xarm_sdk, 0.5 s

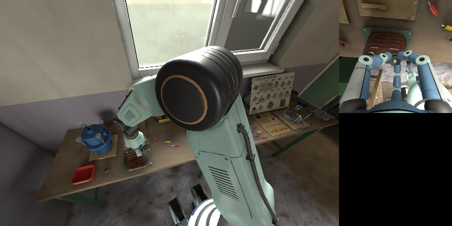R 387 201 844, 1 0 -100, -61 -79 0, 20, tips 0 -18 146, 15 5 145, -14 14 146. Base. Head -26 46. Camera 52 174 1428, 63 -30 -72, -44 -90 0
arm.set_servo_cartesian([386.9, 200.7, 844.5, -179.7, -0.4, -37.6])
arm.set_gripper_position(118)
arm.move_thumb(0.0, -18.0, 145.5)
arm.move_index(14.6, 4.9, 144.6)
arm.move_middle(-14.4, 14.2, 145.9)
base.move(0.0, 0.0, 0.0)
head.move(-25.9, 45.8)

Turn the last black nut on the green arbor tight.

arm.set_servo_cartesian([384.9, 202.9, 845.3, -179.7, -0.4, -38.3])
arm.set_gripper_position(238)
arm.move_thumb(0.0, -27.9, 145.9)
arm.move_index(25.1, 13.8, 145.9)
arm.move_middle(-24.2, 16.2, 146.6)
